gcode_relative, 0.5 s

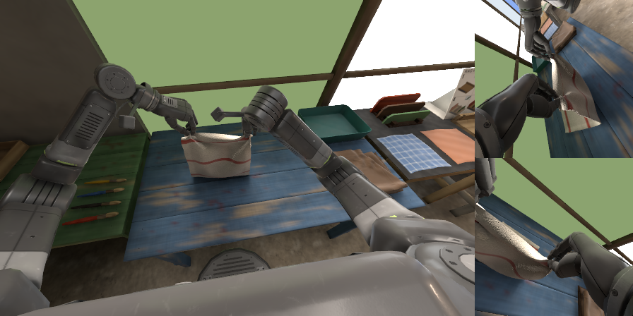R 467 -99 1090, 9 0 -100, 99 -6 9, 0, tips 16 43 123, 22 55 127, 3 56 126, -13 47 122, -28 49 109. L 482 101 1109, 18 -2 -98, -7 100 -3, 0, tips 20 -47 122, 19 -62 127, 4 -49 122, -12 -50 122, -28 -52 109. Base. Head -8 52. Camera 67 -10 1478, 61 -9 -79, -14 -99 0

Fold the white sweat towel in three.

T1 G91 G1 X-41.8 Y3.4 Z-37.5 A0.4 B2.3 C-2.0 S0.0
T2 G91 G1 X-35.7 Y2.4 Z-37.8 A0.9 B6.3 C-1.9 S0.0
